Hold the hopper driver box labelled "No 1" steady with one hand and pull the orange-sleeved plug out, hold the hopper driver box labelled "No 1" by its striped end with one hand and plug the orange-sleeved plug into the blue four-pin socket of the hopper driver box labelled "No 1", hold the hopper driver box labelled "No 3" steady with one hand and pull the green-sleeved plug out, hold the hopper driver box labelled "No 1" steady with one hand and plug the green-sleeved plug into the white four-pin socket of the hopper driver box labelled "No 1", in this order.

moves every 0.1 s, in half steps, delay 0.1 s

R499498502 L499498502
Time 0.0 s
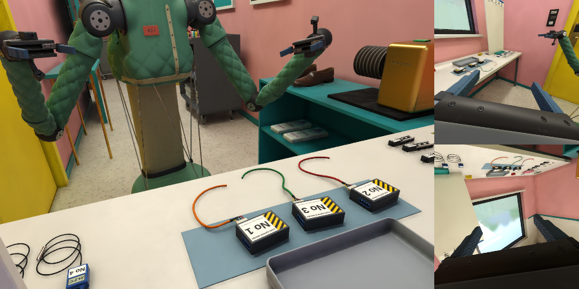C525 R391511432583507445555505583110e301600534 L569527504434511426428520567110e547605619

R499500502 L499500502
R499510502e501512496 L499510502e501512496
R499522502e500526494 L501524503e501526496
R501536503e500538494 L501536503e501538498
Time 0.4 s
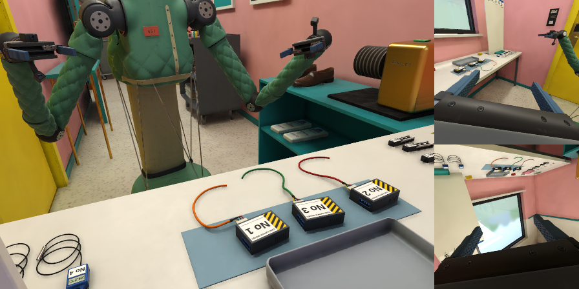C525 R390513432583507445555505583110e301601534 L569530504434511426428519567110e547606619

R501542503e502542501 L499542502e498542499
R499548504e504546506 L499548504e496544501
R499544504e503542503 L499544504e498542499
R499542502e501542498 L499542502e501542498
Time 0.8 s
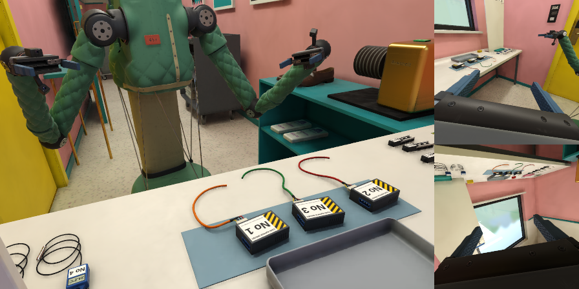C525 R391523432583507445555505583110e301610535 L569540504434511426428519567110e546615619

R499540502e500542494 L499540502e501542496
R499536502e500540494 L499536502e501540496
R499538502e501540496 L499538502e501540498
R499538502e501540496 L501538503e501540498
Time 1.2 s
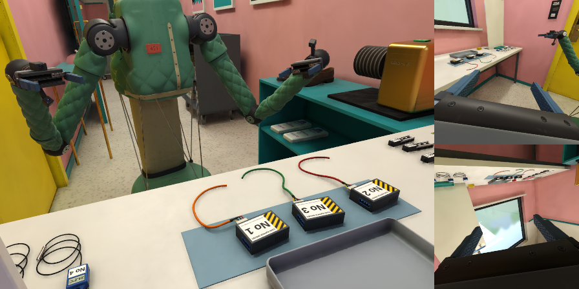C525 R391532432583507445555505583110e301620536 L569549504434511426428519567110e546624619

R499536502e501540496 L501538503e501540498
R499536502e500538494 L499536502e501538496
R501538503e499540496 L499538502e501540496
R501536503e500540494 L499536502e503540497
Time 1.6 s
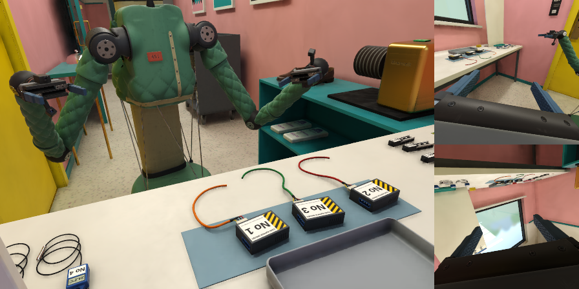C525 R390541432583507445555504583110e302628536 L569558504434511426428519567110e546633620

R499538502e501540496 L499538502e501540498
R499534502e499538496 L499536502e501540496
R499526502e498534487 L499526502e506536494
R499514502e497524484 L499514502e506526494
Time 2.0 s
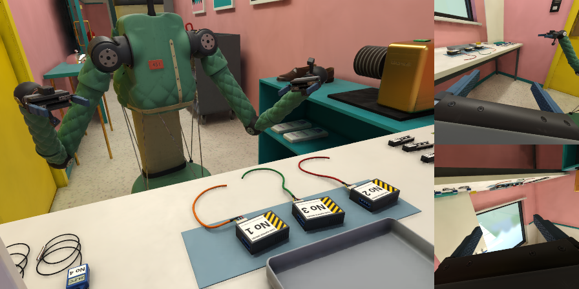C525 R391550432583507445555504583110e301637535 L569566504434511426428519567110e546642619

hold
hold
hold
hold
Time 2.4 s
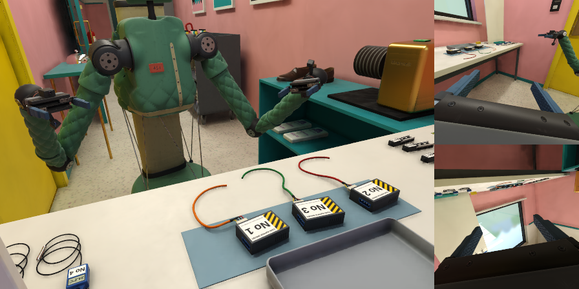C525 R391551432583507445555505583110e301640534 L568567504434511426428519567110e547645619

hold
R505500498497498503500 L499498496
R513500492494496506500 L497498486501500498500
R525500483490492511500 L492498474503500497500
R537502475486490516500 L488498462505500498500
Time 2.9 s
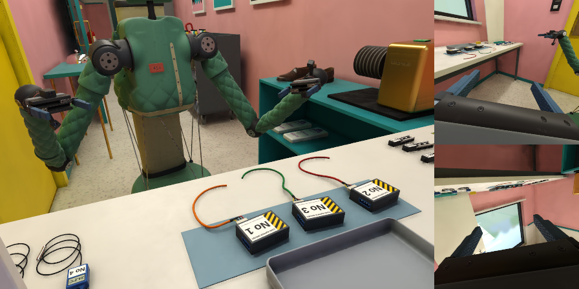C525 R392551431584508446554508584110e300639532 L568567503434511426428520567110e548645618

R546504467482486521500 L485496448508500496500
R551504463479484524500 L481496434508500494500
R552504461478484526500 L479496427510500495500e522480444
R553504464478484526500 L478496426511500493500e520480439
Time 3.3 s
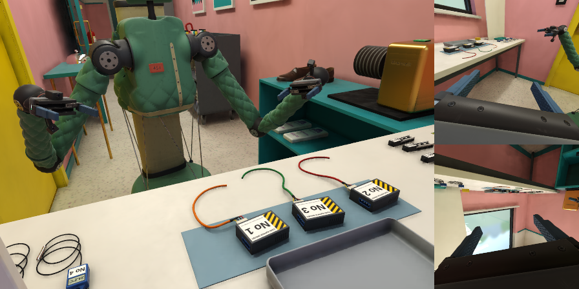C525 R402552424587514453542526587110e296632519 L565567491434517427429518568110e552641611

R553502464478484526500 L478494426509500493500
R554502462476482525500 L478494424509500493500
R554502462476482525500 L478496424511498493500
R556504463478484526500 L478496424510498495500
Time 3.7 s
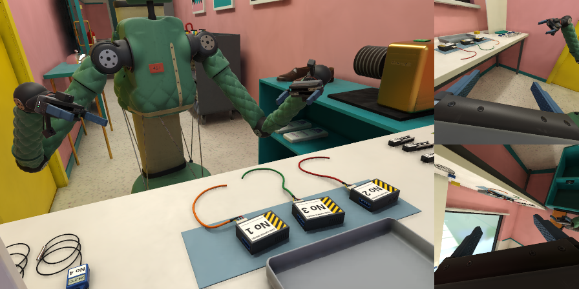C525 R413554415589524461524547585110e293621501 L560567474435526429430516570110e557636598

R557504461478484526500 L478496424508500494500
R554502462476484525500e523452423 L478496426509500493500
R554500462476484525500e531456424 L478494424511500493500
R554502462478484526500e537458426 L479494427510500495500
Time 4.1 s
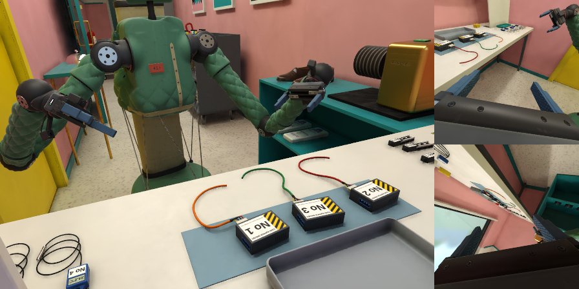C525 R426556405588535467503564577110e295609484 L555567457436534431431514571110e560630585

R554502462478484526500e545462429 L479494427508498494500
R553502464478484526500 L478494426509498493500
R556500463476482525500 L476494424511500493500
R556502463476482525500 L478494424510500495460
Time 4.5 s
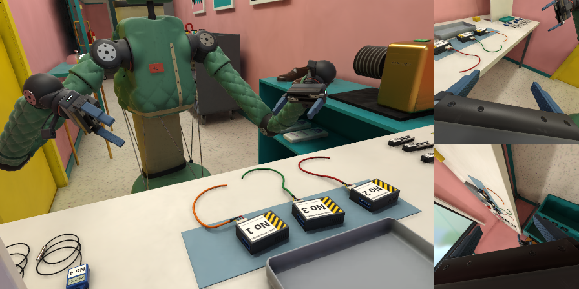C525 R437557397583547471481574564110e303599469 L550566440438542434431512572110e561622570

R556502463479484524500 L479494427508500494460
R557500461478484526500 L478494424509500493460
R554502462476484525500 L479496427509498493460
R556502463476484525500e574482452 L478494426511498493473
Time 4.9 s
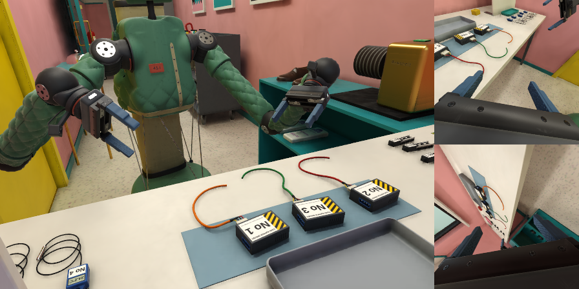C525 R450559387577558473458578547110e315593457 L545566423440550438432509573087e560613556

R556502463476484525500e576482455 L478492424511500493500
R556500463478484526482e575478457 L478492424508500494500
R554502462479484524500 L478494426508500494500
R554502462477484524500 L478494426509500493500
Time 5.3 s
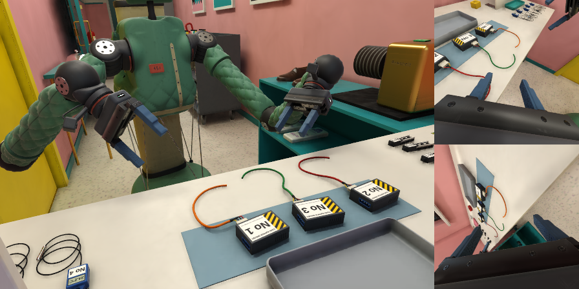C525 R462560378568567471439574527110e330587447 L540565405442558442433506574060e557603541

R553500464476486525500 L478494426509498493500
R553500464478486526500 L479494427508498494500
R556502463479484524500 L479492427508500494500
R556502463476484525500 L478494426511500493500
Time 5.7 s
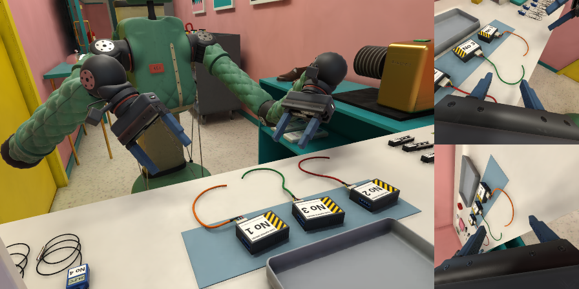C525 R474562369558574467423564507092e343580439 L536565388445564447433504574060e552590527

R554502462476484525500 L479494429509498493500
R554502462476484525500e577476481 L481496436508498494500
R556502463476484525500 L484502445506500496500
R556502463478484526500 L488510457506500496500
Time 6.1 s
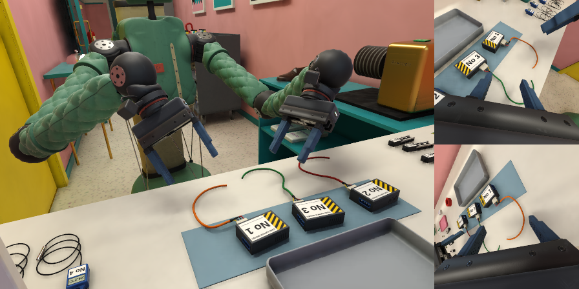C525 R486563360548578461413547487092e357572434 L531565372448571452433501574060e545575514

R556502463478484526500 L492516474
R556502463477484524500 L495512485
R556502463477484524500 L499512496
R554504462477484524500 L499508502
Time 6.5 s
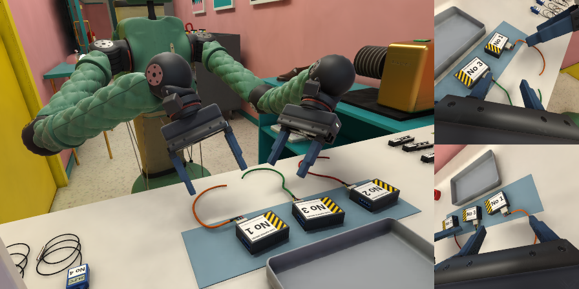C525 R498565351538580453408526469092e371565431 L529568365449573454433500574060e540569509

R550508467479486522500
R541514474482488519500e563492503
R528518482487492512500e549504505
R516518491491494507500 L499496502
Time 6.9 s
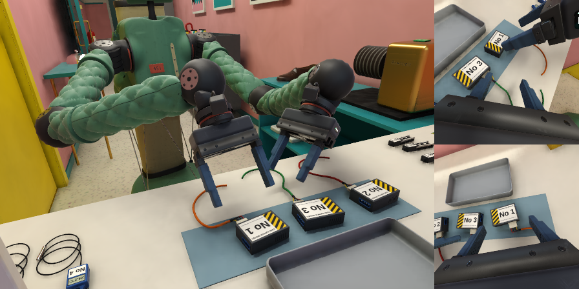C525 R509567343530578445410505457092e384559430 L529570365449573454433500574060e540570509

R508514496
R504508501
R501504503
hold
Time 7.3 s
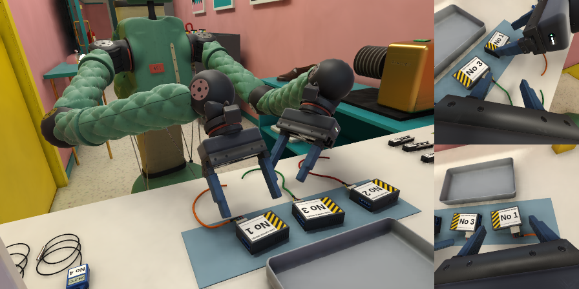C525 R511571341529577443411500454092e386560430 L529570365449573454433500574060e540570509

hold
R501496504
L501496503
R501496503
R501494503 L501496504
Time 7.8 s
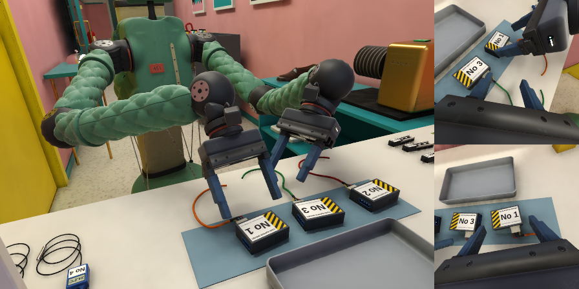C525 R511572342529577443411500454092e386560430 L529570365449573454433500574060e540570509

R502492505
hold
hold
hold
R501500503
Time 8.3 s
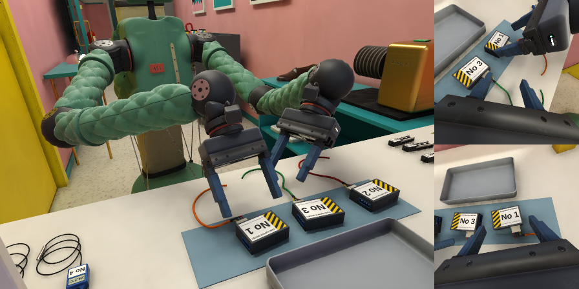C525 R511571342529577443411500454092e386560430 L529570365449573454433500574060e540570509

R502506501
R503514497
R504522495
R504526495
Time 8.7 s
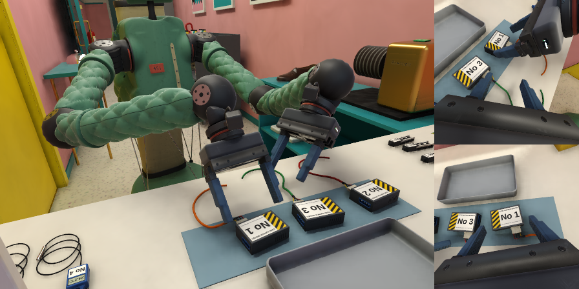C525 R512574341529577443411500454092e386560430 L529570365449573454433500574060e540570509

R504526495
R505518498
R502510501
hold
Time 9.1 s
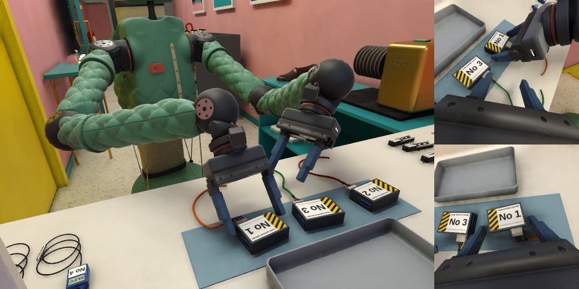C525 R513580340529577443411500454092e387562431 L529570365449573454433500574060e540570509

R499498502
R501496503500502500460
R501496503500502500460
R501494503500500500460
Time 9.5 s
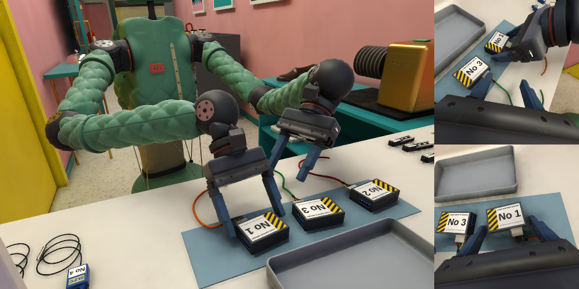C525 R512580340529577443411500455091e387563431 L529570365449573454433500574060e540570509

R499496502500500500460
R499496502500500500490
R499496502500500500490
R499496502500500500490
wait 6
L501494504
L500492506
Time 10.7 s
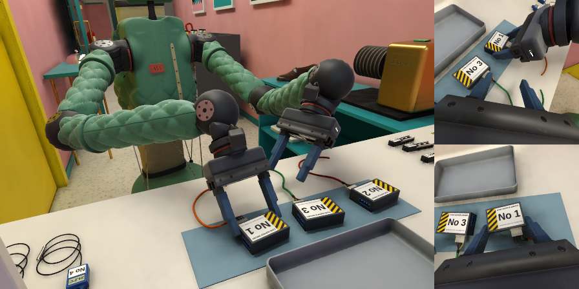C525 R512580340529577443411500455075e387562431 L529570365449573454433500574060e540570509

hold
hold
R498492506500498500500
R497488509500494500500
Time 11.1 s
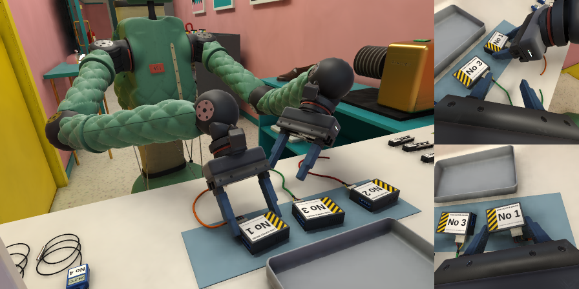C525 R512580340529577443411500455075e387562431 L529569365449573454433500574060e540570509

R492488516500488500500
R490490522498484499500e489516502
R485492524498482499500
R484496526500480500500
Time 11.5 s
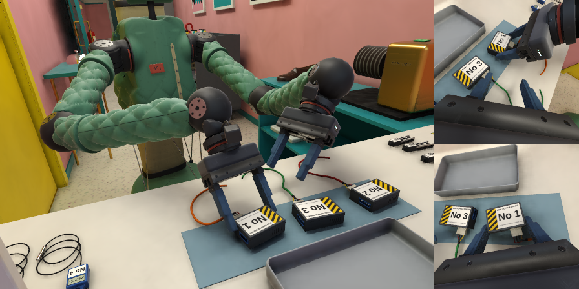C525 R511579342534577445415500448075e383563431 L529569365449573454433500574060e540570509

R485498524500480500500
R487500523500482500500
R491500518500486500500
R494502511500492500510
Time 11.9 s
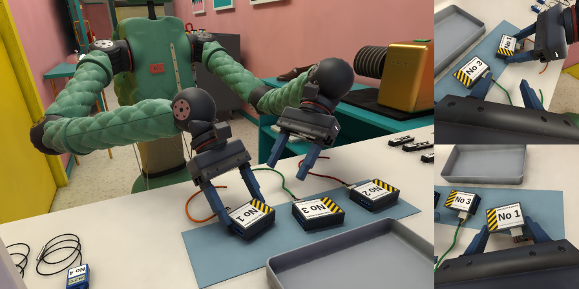C525 R507579347541576450423500436075e375565431 L529569365449573454433500574060e540570509

L501496503
hold
R501496503
R499496504
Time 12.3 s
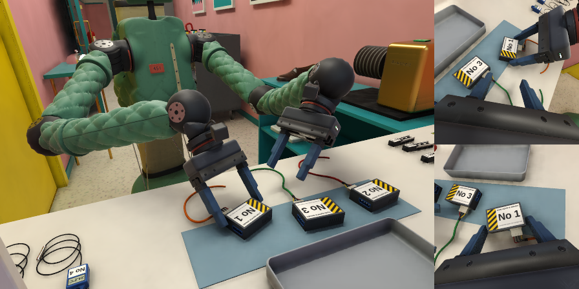C525 R507580348543576452425500434085e373566431 L529569365449573454433500574060e540570509

R495488507
R492478510500500500460 L499496502
R489468513498500499460 L492498497
R486466516496500499460 L485500488
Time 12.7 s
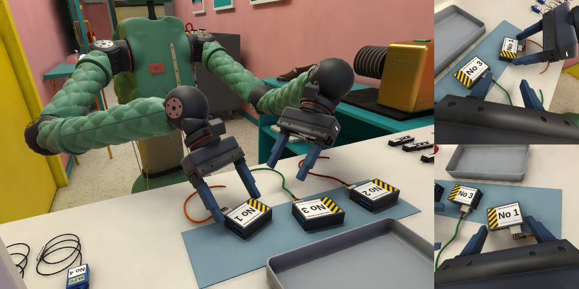C525 R505577349543576452425500434085e372565431 L529569365449573454433500574060e540570509

R479472512490500492460 L471504475
R475482504484500486469e464530511 L460506464
R478488501483498483500 L454508462
R483492500484498486500 L456506463
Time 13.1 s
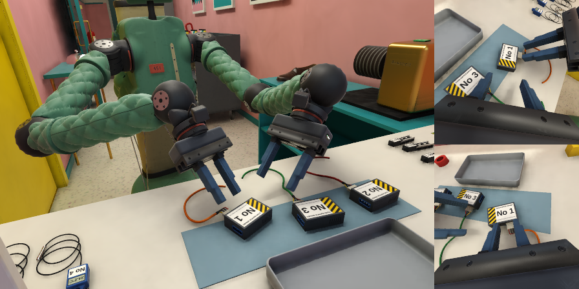C525 R501573351547570446425500434028e364567431 L523571359449573454433500574060e535567505

R491492501489500490500 L467504473
L480500484
L495498496
hold
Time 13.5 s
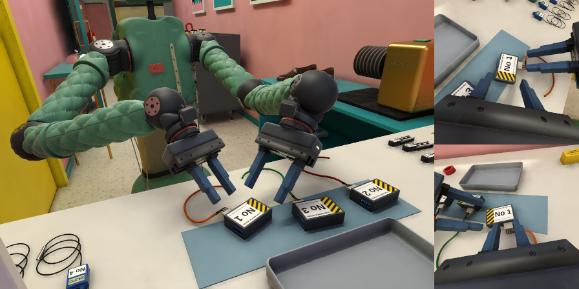C525 R499572351553562441426500433028e359570433 L516573352449573454433500574060e528561501

hold
L499496504
hold
R501496504
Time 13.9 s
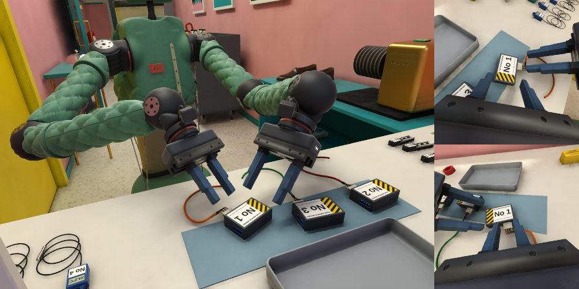C525 R499572351552562441426500433028e358570433 L515573352449573454433500574060e527561500

L501496504
hold
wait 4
R502496501 L501496504
L501498504
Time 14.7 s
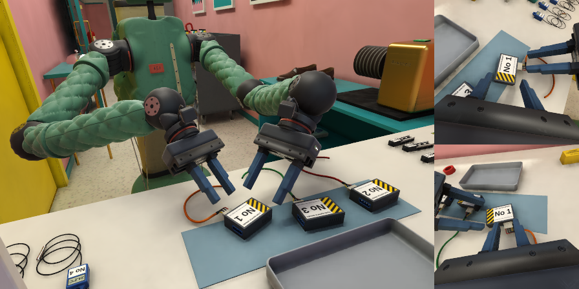C525 R499572351553562442426500433028e358570433 L515573352449573454433500574060e527561500

R502498501 L501500503
R502500501498500499500 L501502503501500498500
R504508499 L497510501
R505514498 L492520497
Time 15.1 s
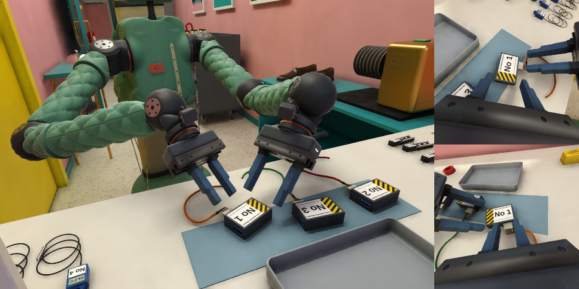C525 R499573350553561441426500433028e359570433 L516574352450573454433500574060e527561500

R506520496 L491526495
R505520498 L491524495
R504514499 L492516497
R502506501 L493506502
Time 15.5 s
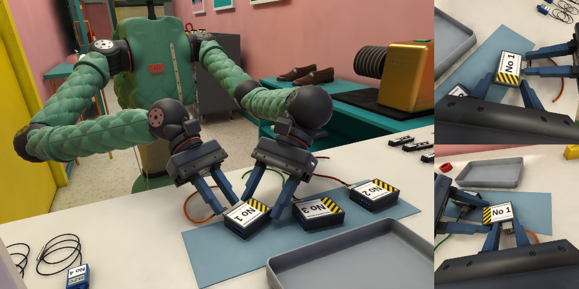C525 R500577349553561441426500433028e360572434 L514580350450574455433500574060e525562499

R500500500
R499498502 L501496504
hold
L501496504500500500460
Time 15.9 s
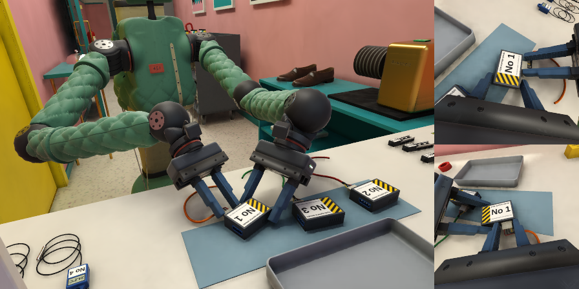C525 R500579349553561441426500433028e360572434 L513581350450574454433500574060e524562499

L499496504500500500460
L499496504499500502460
L500494506499500502490
R501496503 L500494506500500500490
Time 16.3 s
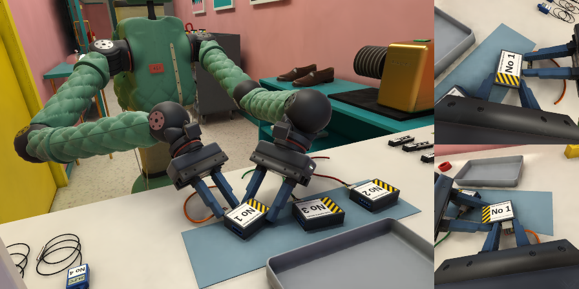C525 R500579349553561441426500433028e360573434 L513581350449573455433500574049e524562499

L501496504500500500490
hold
hold
R501496503500502500472
hold
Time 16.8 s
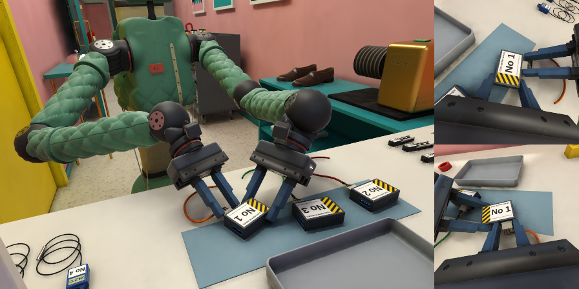C525 R500579349553561441426500433028e360572434 L513581350450573455433500574049e524562499

hold
hold
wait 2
R495496507 L501494503500498500500
R492496510 L504494499498496499500
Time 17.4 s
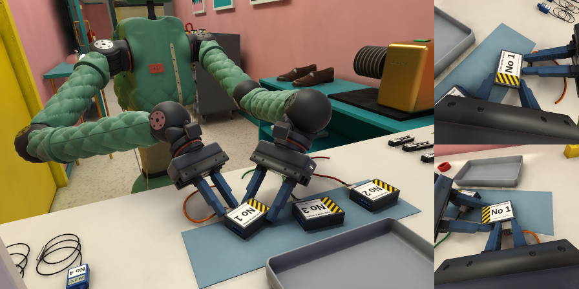C525 R500579349552561441425500434021e360573434 L513581350450574455433500575049e524562499

R488496517
R482496526
R479496529 L506494500498494499500
R477496528 L506494502498496499500
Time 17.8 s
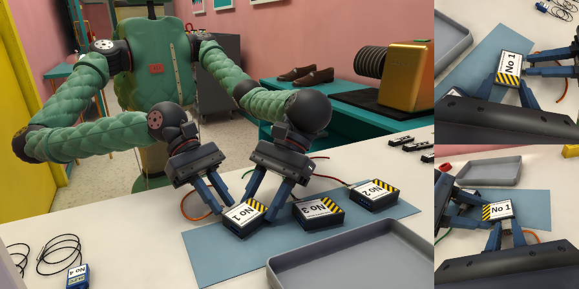C525 R498579351552561440425500434021e357573434 L513581350449574455434500575049e524561499

R484492520504498499500 L497494508
R488488515509498499500 L497490508499502502500
R493480513517500495500 L498482506497502501500
R492472510525500494500e514496497 L499472508491502501500
